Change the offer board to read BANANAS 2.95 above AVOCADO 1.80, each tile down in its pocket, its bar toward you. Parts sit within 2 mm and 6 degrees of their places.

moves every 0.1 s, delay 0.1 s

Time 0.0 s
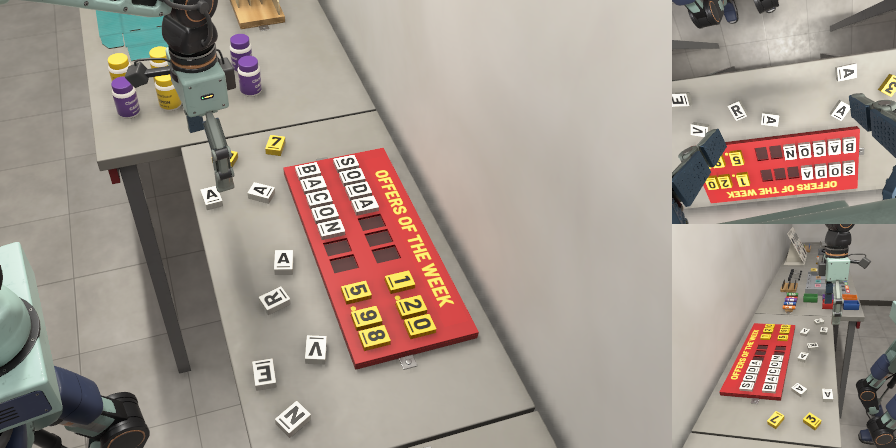C547 R446696466499600500459500591138e389590410

hold
B502503500
B505510500
B510518500
B514524500
B515526500
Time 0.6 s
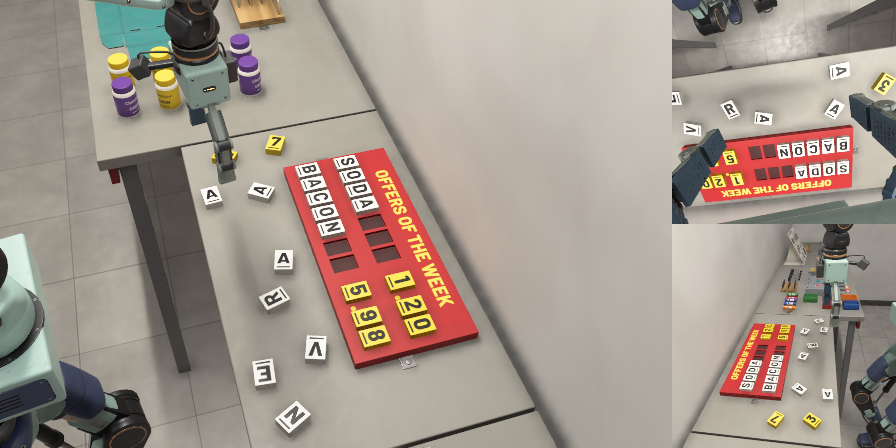C547 R447696473499600500459500591138e390590418

B513523500
B509516500
hold
hold
hold
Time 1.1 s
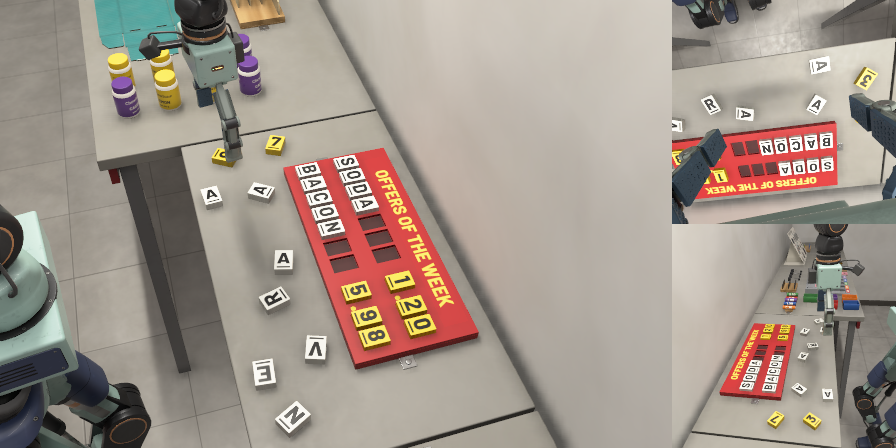C547 R447697482499600499459500591138e390590426

hold
hold
hold
R498503503500500500460
R495508508500500499460
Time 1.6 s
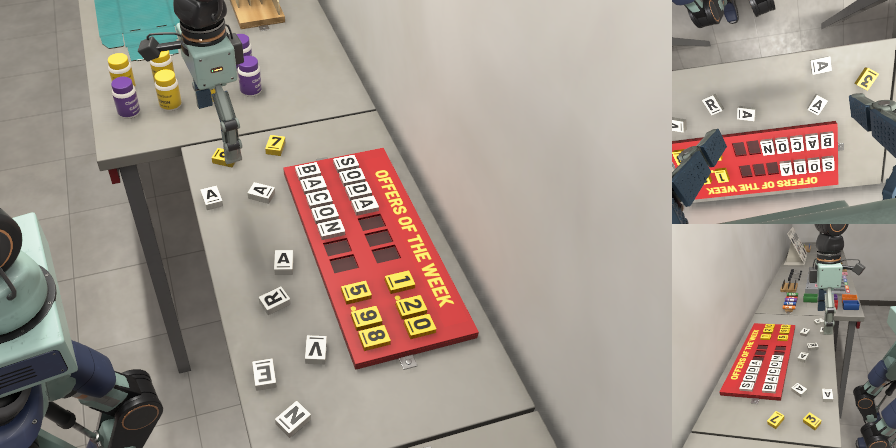C547 R447697482499600500459500591134e391590426

R491517515500501499460
R488524520500502500460
R486531524501502500460
R486535525501501500460
R486539523500501500468
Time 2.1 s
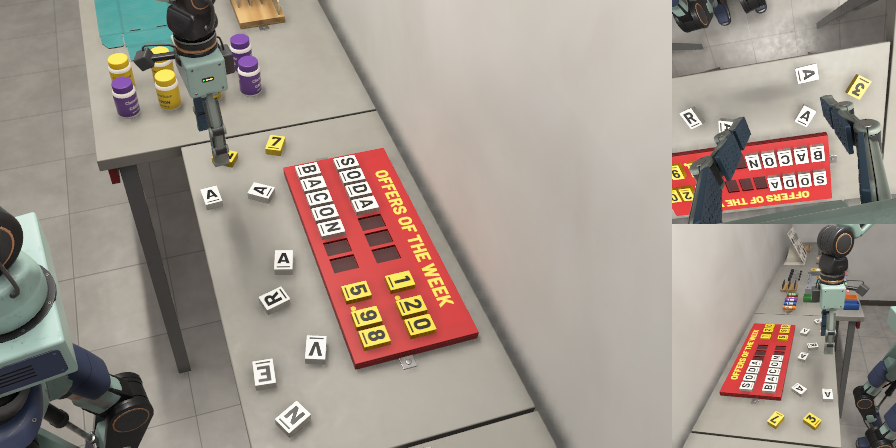C547 R441711492500600500462500592073e395593435

R488541520500502500500
R490543516
R493542513501501500500
R495540509501502500500
R497536505
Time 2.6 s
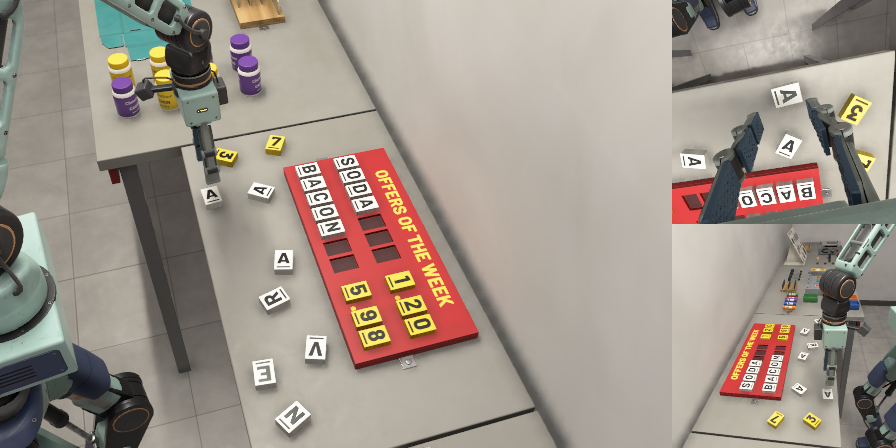C547 R436734501499600499465500594056e402601450

R499525502
R500516500
R500507500
hold
hold
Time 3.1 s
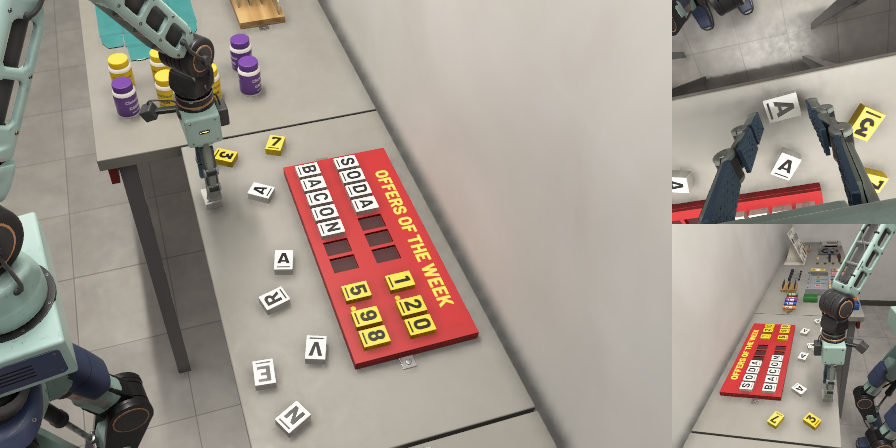C547 R435742501500600500465500594056e405604454

R499506499
R499512498500500499500
R499514499
R500512500500500500478
R500507500
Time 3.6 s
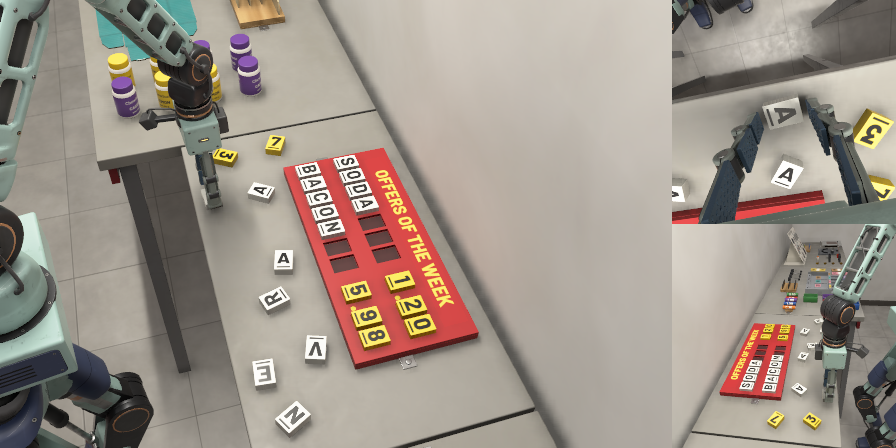C547 R435748501500600500465500594051e406606457

hold
hold
hold
hold
R500499500
R500492500
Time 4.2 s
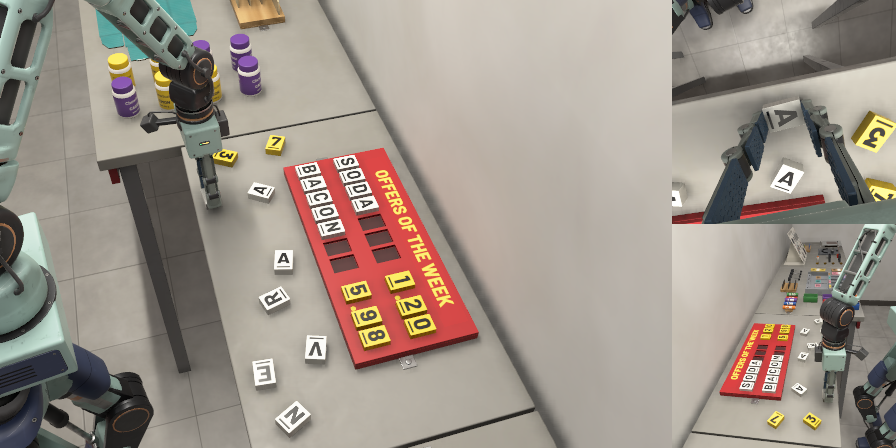C547 R435747501500600500465500594043e406606457

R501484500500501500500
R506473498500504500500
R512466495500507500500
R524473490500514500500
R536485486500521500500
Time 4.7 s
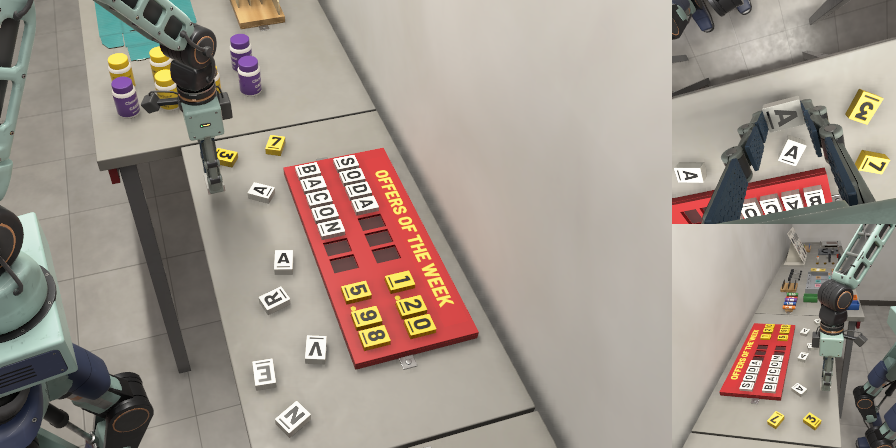C547 R441734499501600500477500597043e403601450

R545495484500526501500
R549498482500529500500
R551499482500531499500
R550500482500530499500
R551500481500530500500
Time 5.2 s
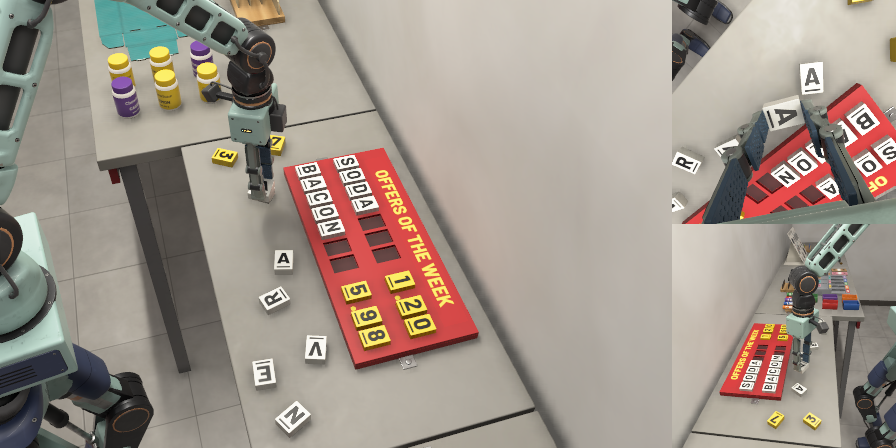C547 R467732490500600500530500595034e413605451

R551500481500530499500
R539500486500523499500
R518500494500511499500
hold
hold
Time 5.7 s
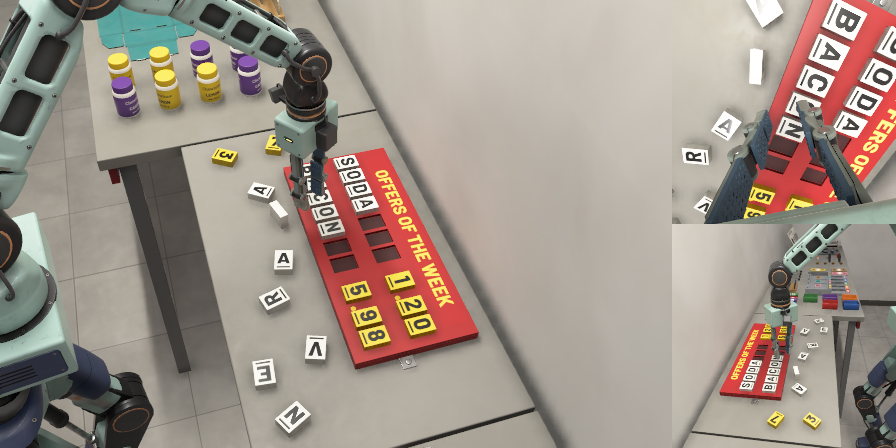C547 R483733484500600500560500580034e420610452

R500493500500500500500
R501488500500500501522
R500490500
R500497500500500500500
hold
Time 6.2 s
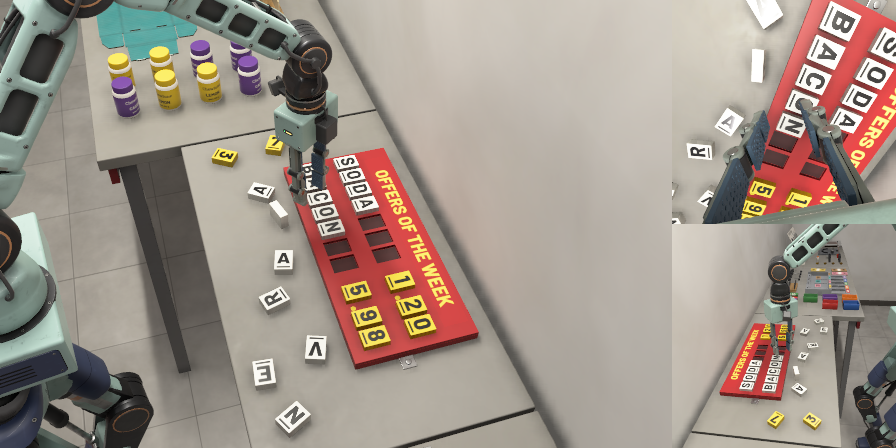C547 R483729484500600500560500580056e419609451

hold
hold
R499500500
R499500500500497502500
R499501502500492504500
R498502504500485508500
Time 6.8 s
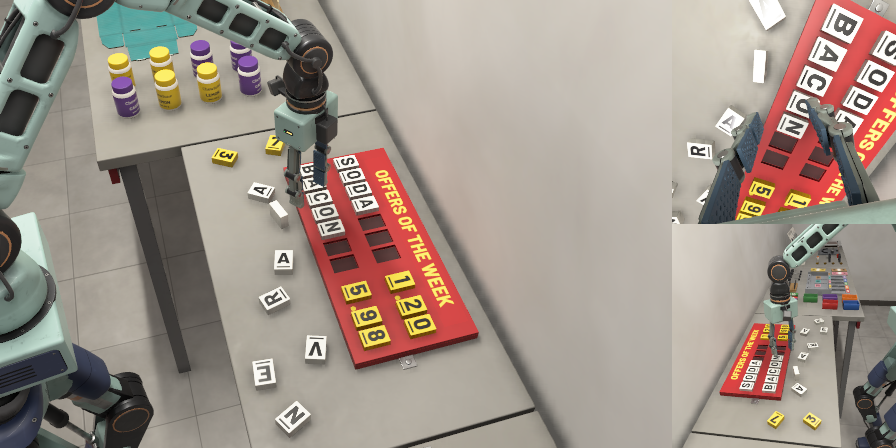C547 R482729484495600499553503585056e420610451

R496503505501479512500
R495506506501475515500
R495508507500472517500
R495509509500471517500
R494511508501471517500
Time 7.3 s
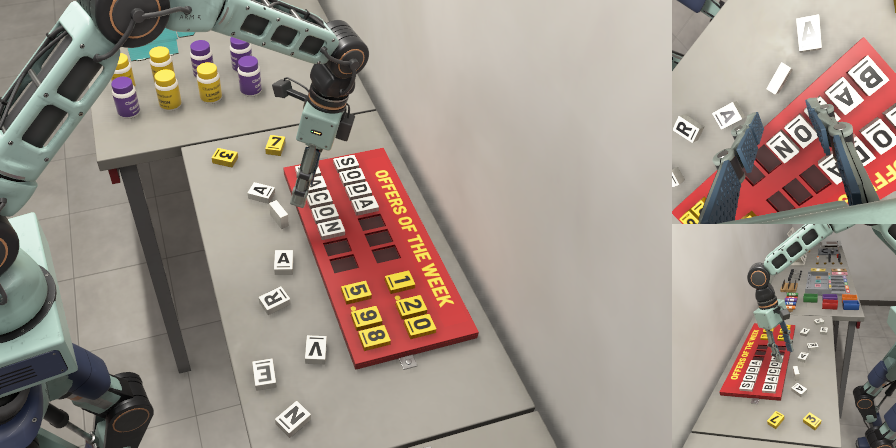C547 R480733488468594491503510599056e434623453

R493513508501470518500
R494515509501471517500
R494516508501474516500
R494514507500477514500
R495511505500483510500
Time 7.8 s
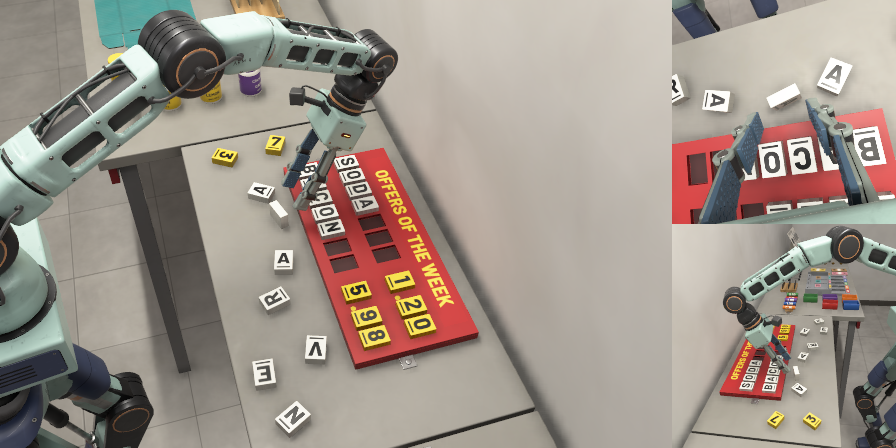C547 R477739492451583474457503590056e446649461

R497507503500490505500
R498503501501495502500
hold
R501500500500500500500
hold
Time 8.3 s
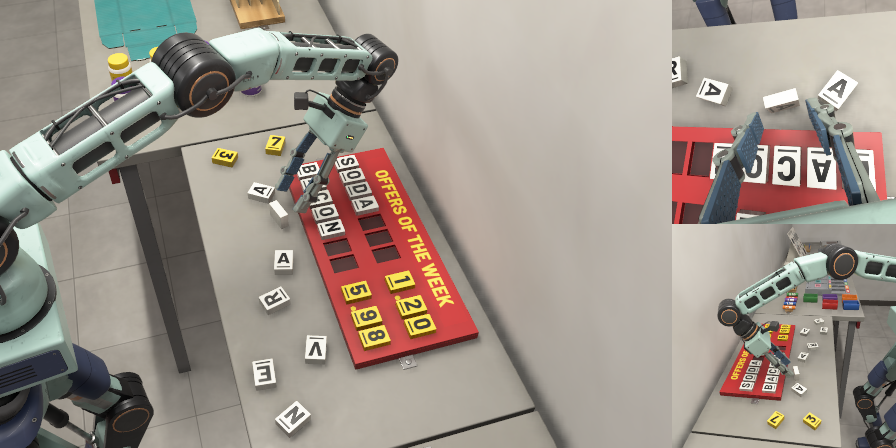C547 R476741493450581469448500585056e446655463

R500500500
R499501500
R497504498
R495508497500499500500
R494510496
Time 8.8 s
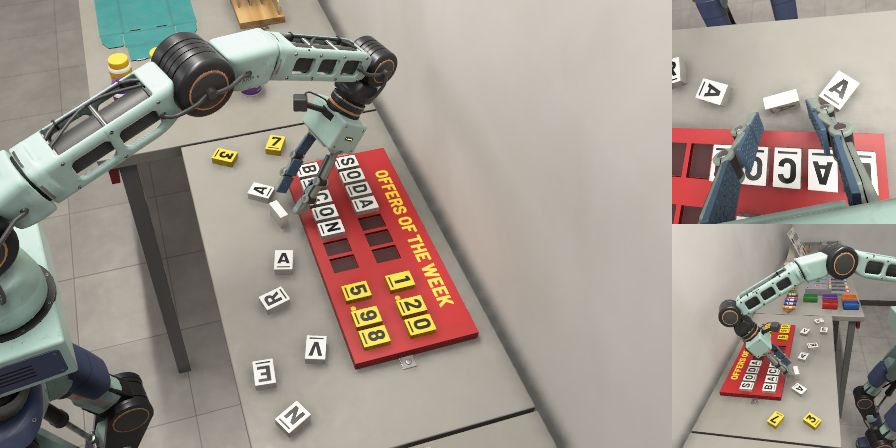C547 R475743492450581469447500585056e446654463

R493510496
R494509496
R496507497500500500478
R498504499
R499502499
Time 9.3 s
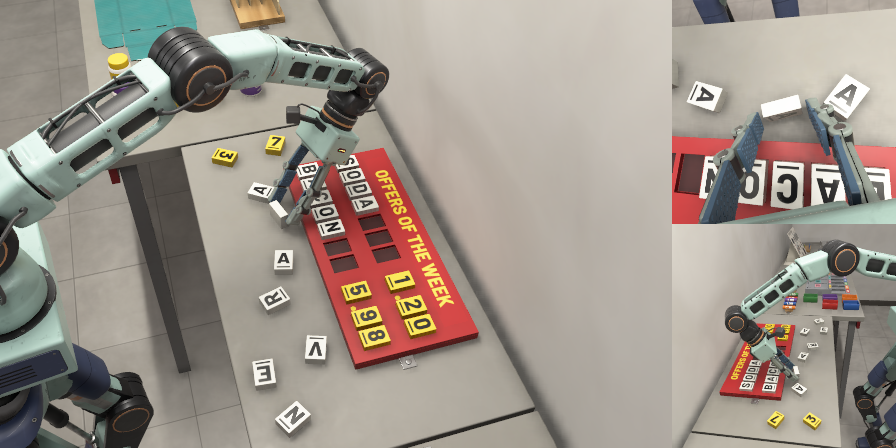C547 R472747490450581469447500585048e445652463

hold
R500500500
hold
R500499500
R500494500
R500487500
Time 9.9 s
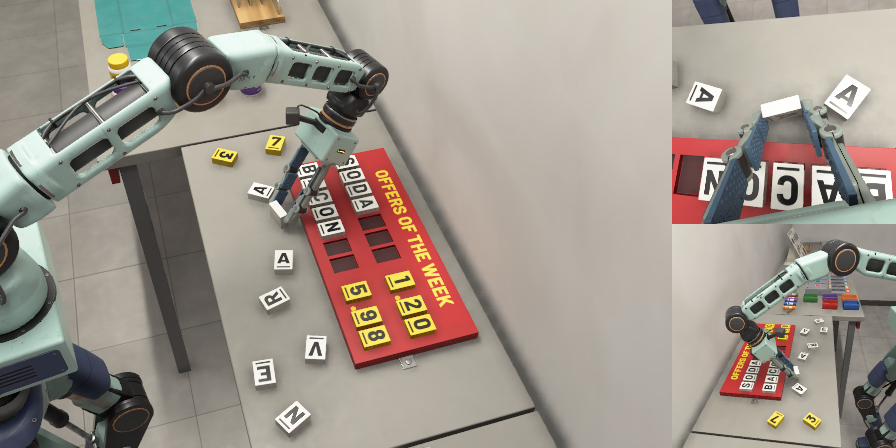C547 R472747490450581469447500585043e445651463

R500484500
R500484500500501500500
R499489500499503497500
R499494499497506494500
R497494499495511488500
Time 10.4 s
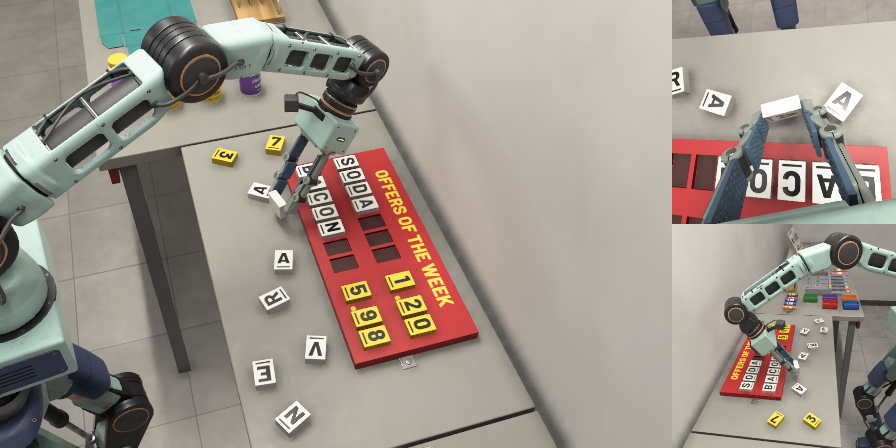C547 R472740490452582470450503587043e443645462

R497493499493516481500
R495491498492519476500
R495492498491521474500
R495494498490523473500
R495496499489523473500
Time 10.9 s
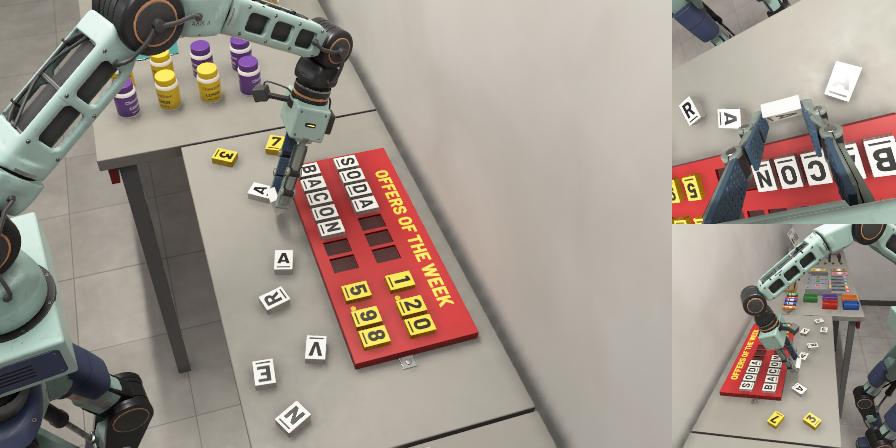C547 R469736489480593468494531595043e426625464

R495499499489523474500
R495501500490523473500
R495502500490523473500
R494504500490523473500
R495507500489523473500
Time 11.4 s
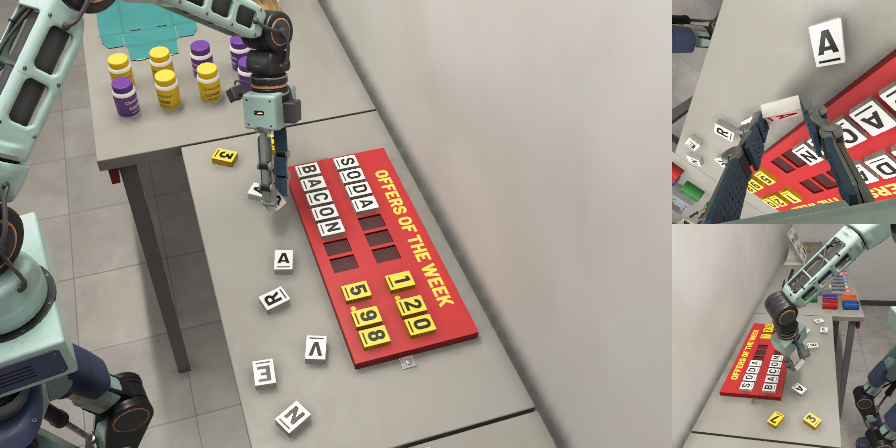C547 R467737488506589454545538581043e406623476

R496509500489523473500
R496511500490523473500
R495512500490523473500
R496513500491521475500
R497513500492518479500
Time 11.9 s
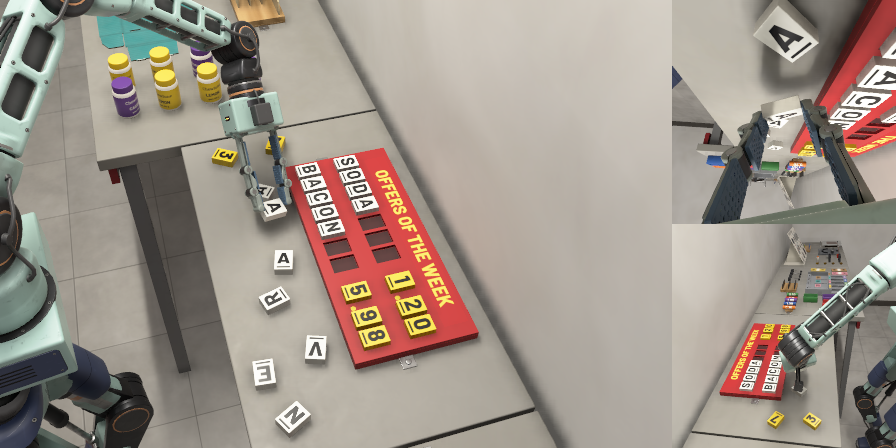C547 R464743488523567430590513541043e394643493

R498510499494513485500
R499507499497508491500
R499507499499504496500
R500507500
R500505500
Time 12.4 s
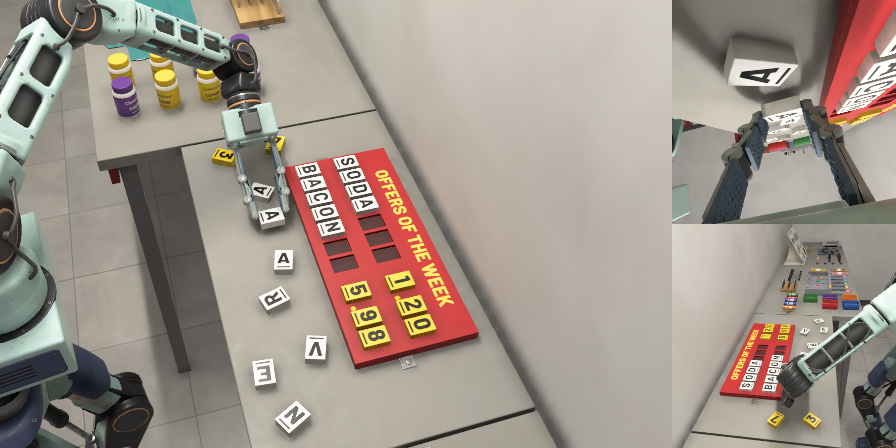C547 R464747488522559422596500528043e393655497

hold
hold
hold
R500501500
R500502500500500499500
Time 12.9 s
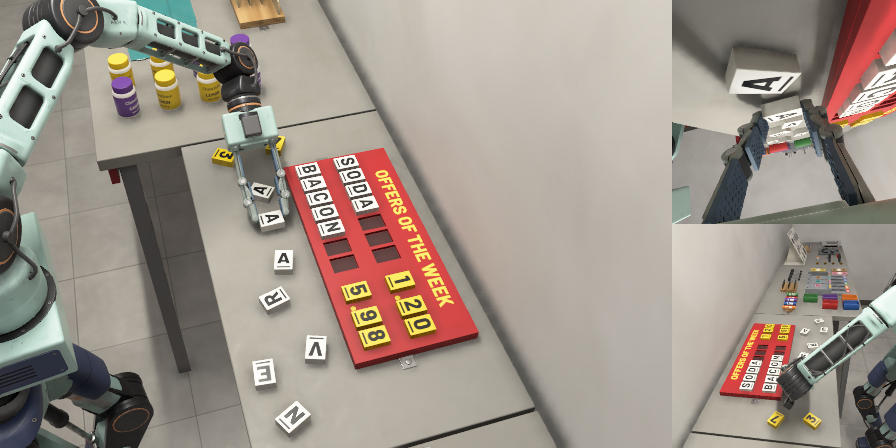C547 R464748488522559423596500528043e393655497

R501504500
R501505500
R500505500
R500500500
hold
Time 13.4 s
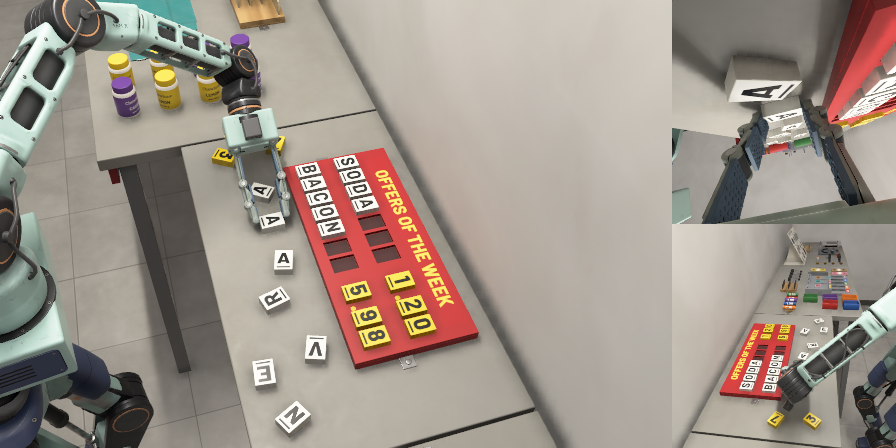C547 R464749488523559422596500528043e393656497

hold
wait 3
R500500500500500500513
hold
hold
hold
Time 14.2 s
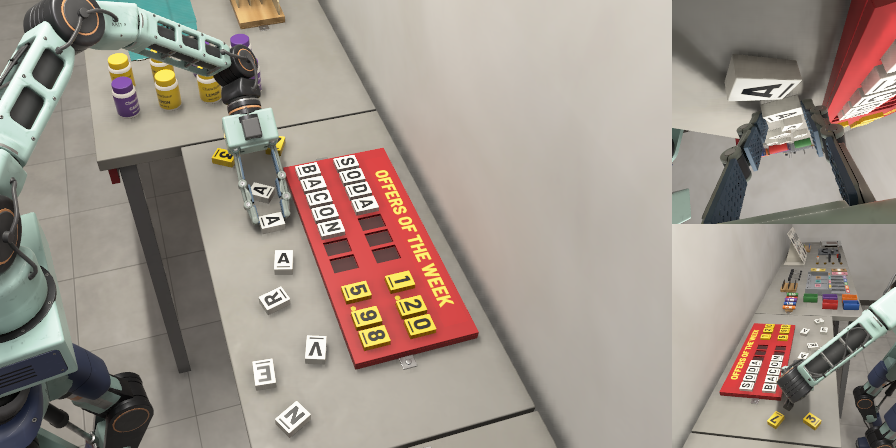C547 R464749488523559422596500528054e393656497

R500500501
R498497504
R497494508
R498493506503500501500
R500495501507500502500
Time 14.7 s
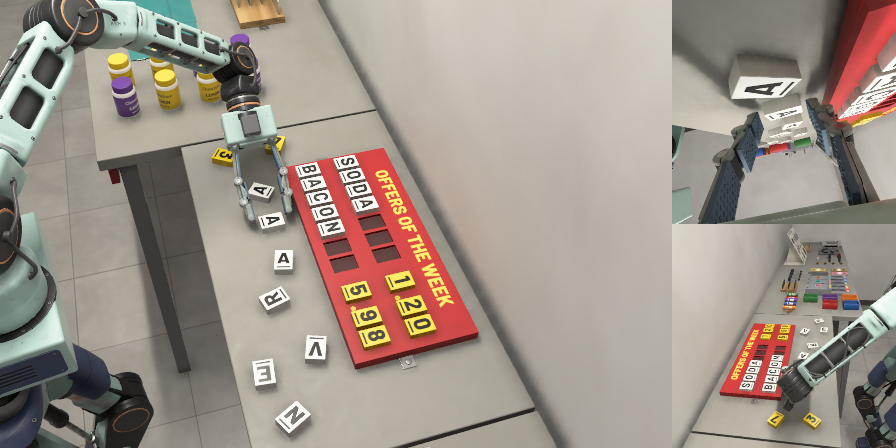C547 R463747490522560423596500528056e393654497

R502493496514500504500
R502491495520500506500
R502489493525500508500
R502491492528500509500
R502493492529500509500
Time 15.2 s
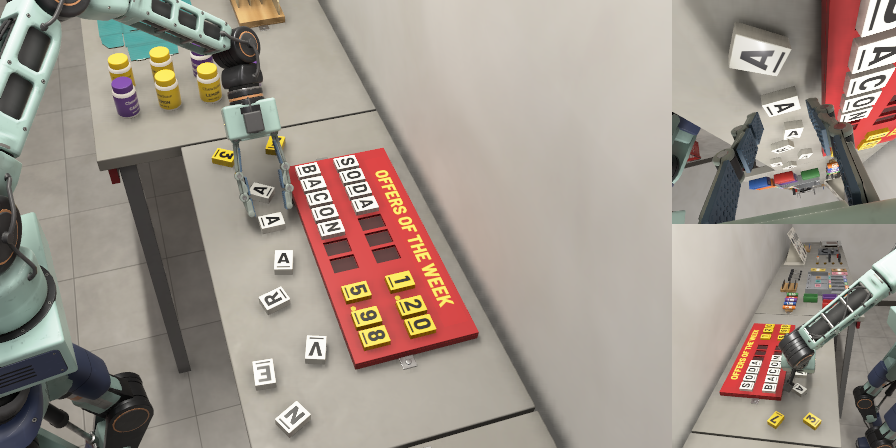C547 R464743488515584448596500528056e396627483

R503496492528500508500
R503498492527500508500
R502500493524500507500
R502500495517500505500
R501501497510500503500
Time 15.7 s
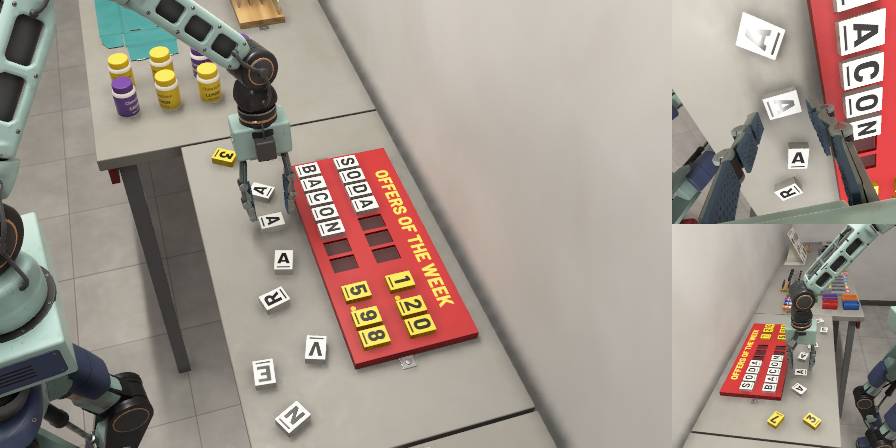C547 R465742484502600493596500528056e409609459

R500501499505500502500
hold
hold
hold
R500495501
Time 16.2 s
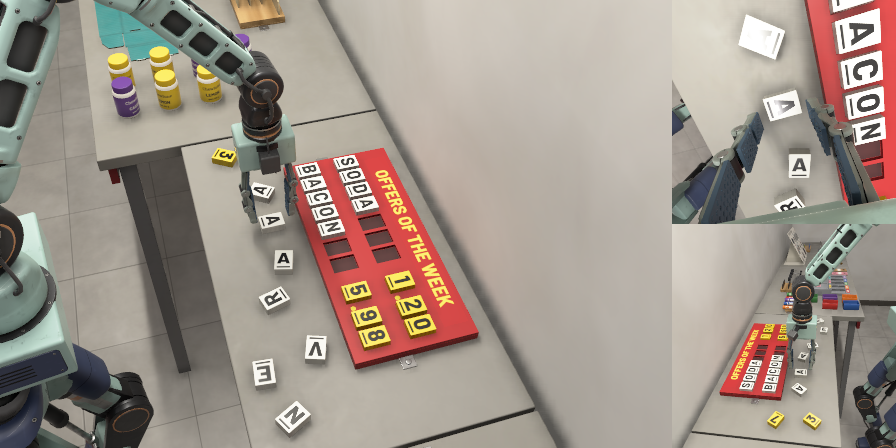C547 R465742483500600500596500528056e411608457

R500491501
R499494502
R499500502500499500500
R499505502
R500507501
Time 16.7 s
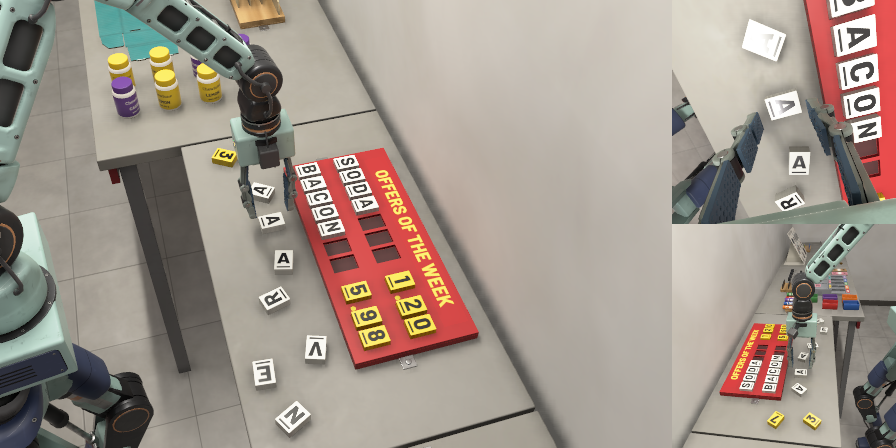C547 R465740484500600500596500529056e410608456

R500505501
hold
hold
hold
R500507500
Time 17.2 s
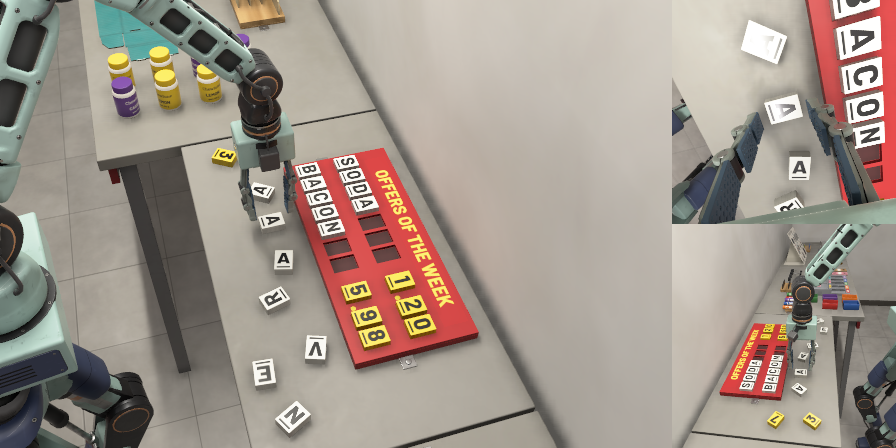C547 R465742485500600500596500529056e410608457

R500513499
R500515499
R500513500
R500508500
hold
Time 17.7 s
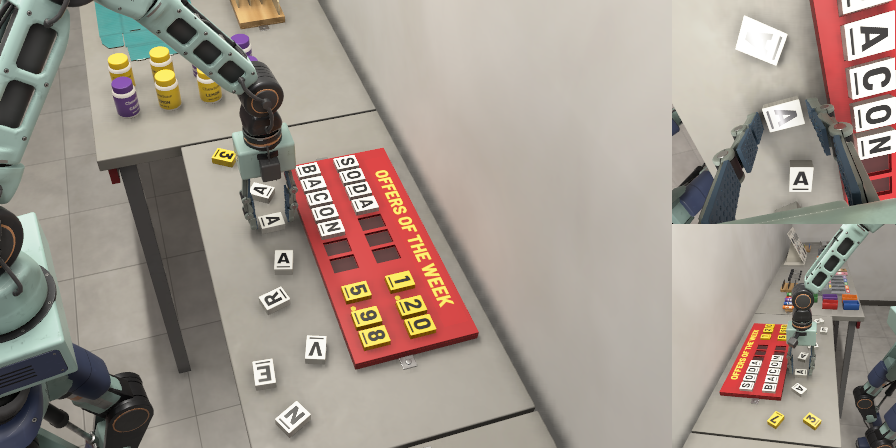C547 R465748484500600500596500529056e413611459

hold
R500500500500500500478
hold
hold
hold
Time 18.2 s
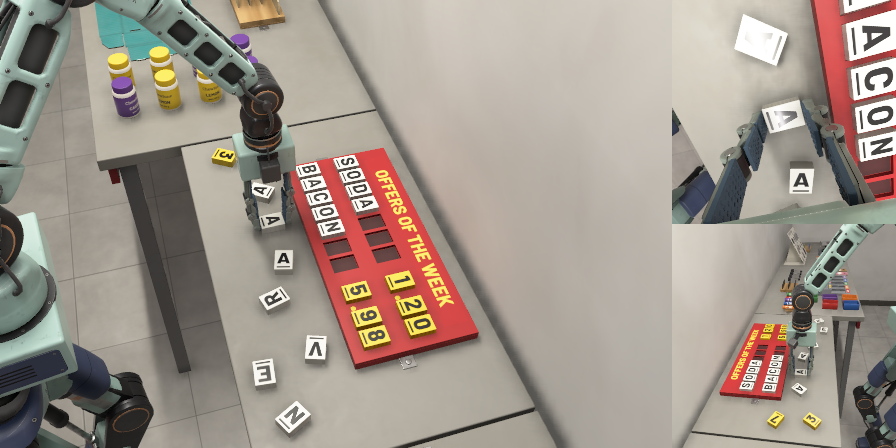C547 R465748484500600500596500529043e413611459

hold
hold
R500498500
R500492500
R501484500
R505475499
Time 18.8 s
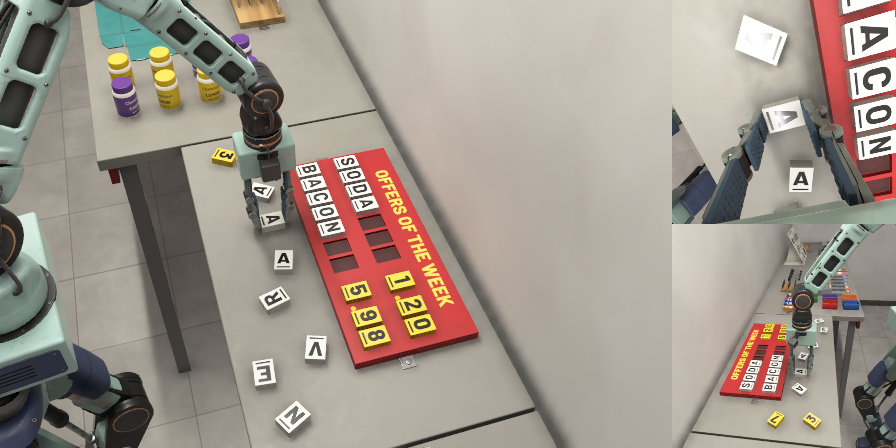C547 R465746484500600500596500529043e412610458

R511469497
R521477495
R531488493
R540496491500501500500
R544498489500501500500
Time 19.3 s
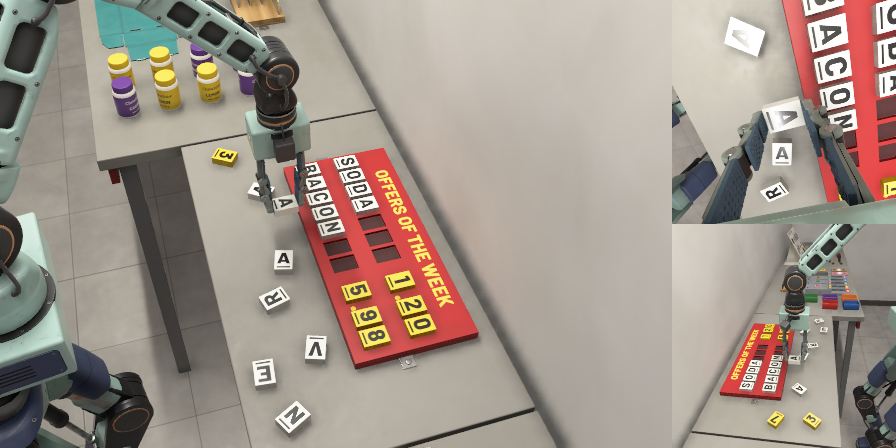C547 R476735482500600500596500529043e415609455

R544499489
R545500490
R544501490500501499500
R544502489
R541505490
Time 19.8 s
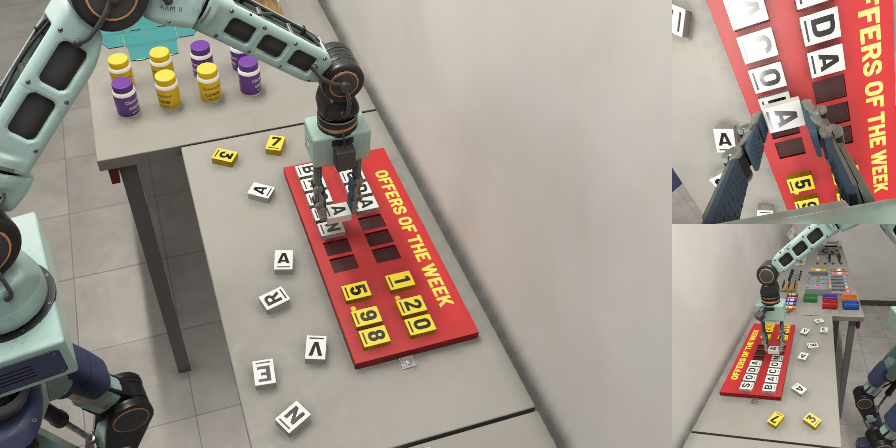C547 R500735477499600500596501527043e430620454

R535509492
R525513494
R515514496
R507510499
hold
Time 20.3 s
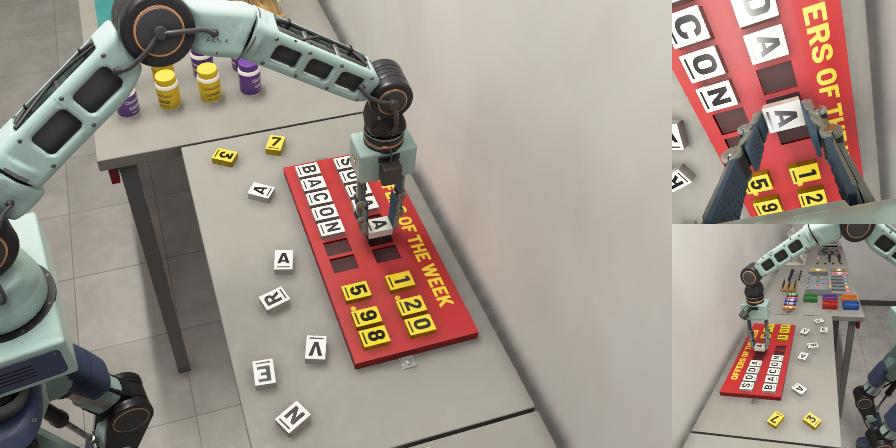C547 R515741473500600500596500527043e439630454

hold
hold
R499504500
R498508500500499500500
R498509501
